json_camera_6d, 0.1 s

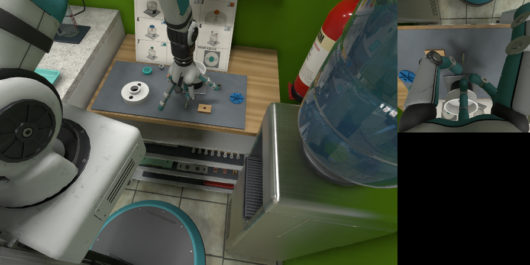R -50 -144 846, -2 55 84, -45 -75 48, 21, tips 0 -18 131, 110 -36 132, 11 15 131, -11 15 131, -110 -36 132. Base. Camera 704, 2 -55 -83
{"arm": {"position": [-0.050, -0.144, 0.846], "rotation": [-0.895, 0.364, -0.260, -0.447, -0.752, 0.485], "gripper": 0.021, "thumb": [0.000, -0.018, 0.131], "index": [0.110, -0.036, 0.132], "middle": [0.011, 0.015, 0.131], "ring": [-0.011, 0.015, 0.131], "little": [-0.110, -0.036, 0.132]}, "base": [0.000, 0.000, 0.000]}

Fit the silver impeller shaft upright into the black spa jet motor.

{"arm": {"position": [-0.048, -0.147, 0.848], "rotation": [-0.816, 0.474, -0.332, -0.578, -0.687, 0.441], "gripper": 0.023, "thumb": [0.000, -0.020, 0.133], "index": [0.113, -0.037, 0.129], "middle": [0.012, 0.016, 0.133], "ring": [-0.012, 0.016, 0.133], "little": [-0.113, -0.037, 0.129]}, "base": [0.000, 0.000, 0.000]}
